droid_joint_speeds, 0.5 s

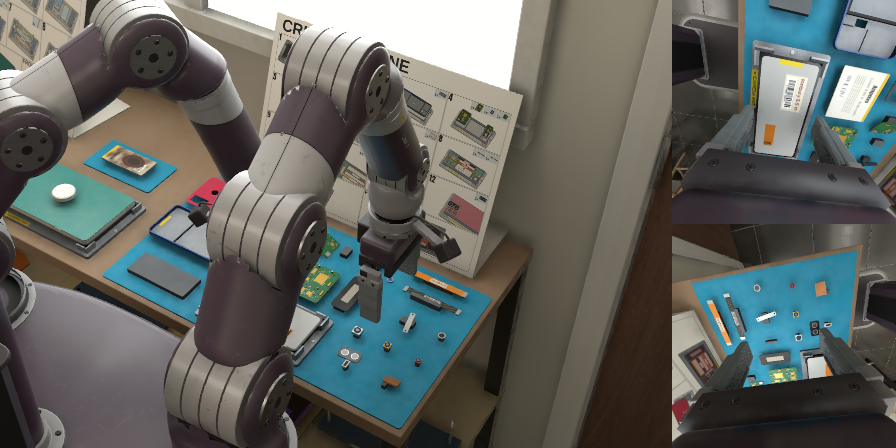R joints -3 30 14 107 1 29 -88, 441 -168 98, 1 1 -100, -100 0 -1, 94. L joints -30 35 19 107 1 19 -62, 375 4 43, 0 -1 -100, 100 -2 0, 81. Torso joints 714. Base. Camera -397 -586 1066, 63 38 -67, 52 -85 1

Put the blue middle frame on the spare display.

[0.00, 0.00, 0.00, 0.00, 0.00, 0.00, 0.00, 0.00, 0.53, -0.03, -0.02, -0.02, 0.01, 0.07, -0.54, 0.10, 0.000, 0.000, 0.000, 0.000]
